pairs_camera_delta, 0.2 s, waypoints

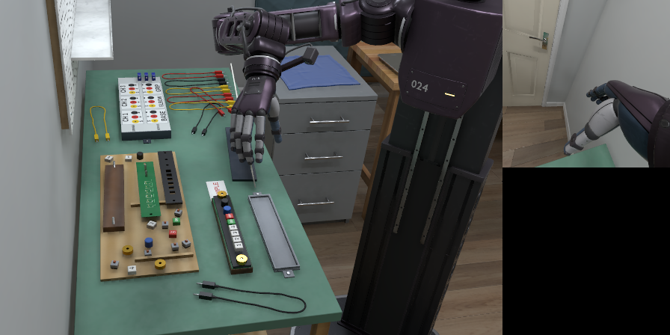R 27 -34 942, 16 93 32, -40 36 -84, 81, tips 13 -10 103, 18 89 104, 3 90 105, -11 90 102, -24 88 86. Base. Camera 896, 7 -84 -54

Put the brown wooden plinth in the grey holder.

position x=-30 y=+18 z=+22 rotation rx=-1.5 ry=+4.9 rz=+0.8 | base forward=+0 left=+0 turn_left=+0.0
